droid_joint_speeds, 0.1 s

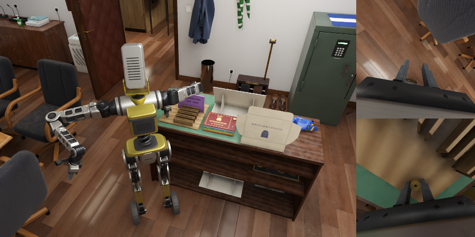R joints 67 55 -99 109 -114 69 -47, 370 -237 823, 0 -1 -100, -96 -28 0, 26. L joints 107 90 86 121 -61 -96 63, -210 485 971, 5 46 -89, 99 8 9, 33. Torso joints 468. Base. Camera -1320 79 2170, 75 -19 -63, -26 -97 -2

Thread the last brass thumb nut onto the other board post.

[0.08, 0.05, 0.05, 0.11, 0.08, 0.11, 0.00, 1.00, 0.00, 0.00, 0.00, 0.00, 0.00, 0.00, 0.00, 0.70, 0.000, 0.000, 0.000, 0.00]
